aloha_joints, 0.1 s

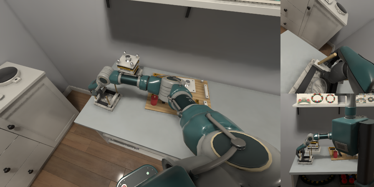R joints 56 24 -70 74 59 -49 1, 629 14 60, -1 0 -100, 71 71 -1, 13, tips 15 32 125, 21 60 126, 4 59 126, -10 40 66, -21 39 60. Torso joints 761. Base. Head -26 54. Camera 121 -35 673, 53 -26 -81, -44 -90 0
[0.984, 0.412, -1.222, 1.286, 1.029, -0.863, 0.016, 0.13, 0.015, 0.032, 0.125, 0.021, 0.060, 0.126, 0.004, 0.059, 0.126, -0.010, 0.040, 0.066, -0.021, 0.039, 0.060, 0.761, 0.000, 0.000, 0.000, -0.459, 0.936]

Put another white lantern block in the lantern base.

[0.973, 0.408, -1.225, 1.273, 1.024, -0.850, 0.010, 0.00, 0.014, 0.038, 0.124, 0.020, 0.051, 0.124, 0.003, 0.057, 0.125, -0.010, 0.040, 0.066, -0.021, 0.039, 0.060, 0.761, 0.000, 0.000, 0.000, -0.459, 0.936]
